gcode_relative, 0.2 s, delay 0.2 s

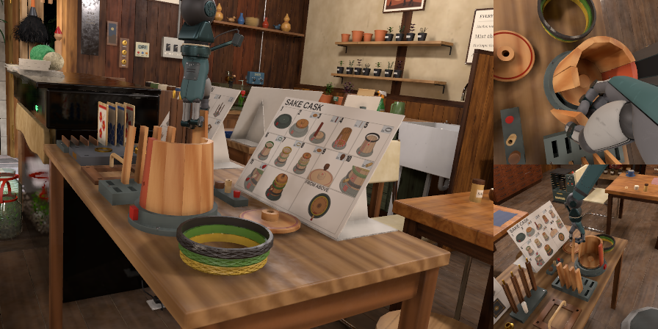R 529 322 212, 33 50 -80, -44 -67 -60, 5, tips 19 53 119, 23 72 99, 5 74 105. Base. Camera 360 -691 323, 26 94 -20, 96 -25 9

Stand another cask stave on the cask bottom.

G91 G1 X-3.2 Y-10.2 Z-5.8 A0.0 B0.0 C-1.1 S0.0
